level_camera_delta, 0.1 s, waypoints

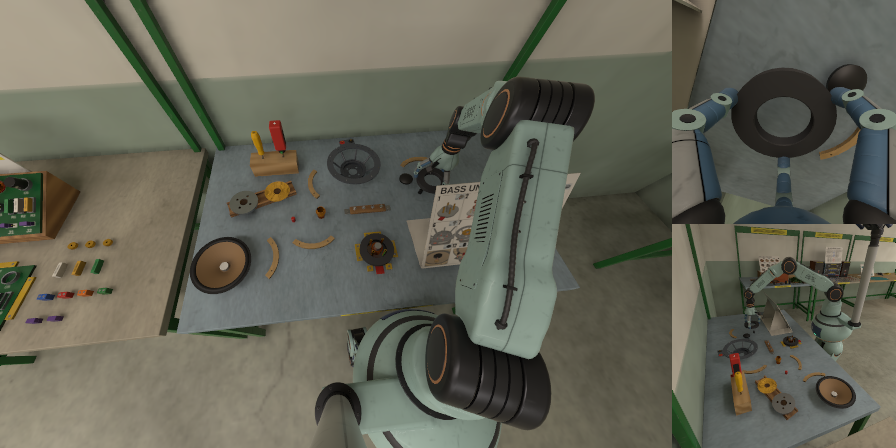R 378 676 575, 1 100 0, -18 0 98, 112, tips 0 -63 147, 55 32 147, -56 32 147. Base. Camera 751, 0 87 48, 100 0 0

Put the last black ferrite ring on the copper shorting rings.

R437473467499500500485t500527498i462479495m538479495 B500500500
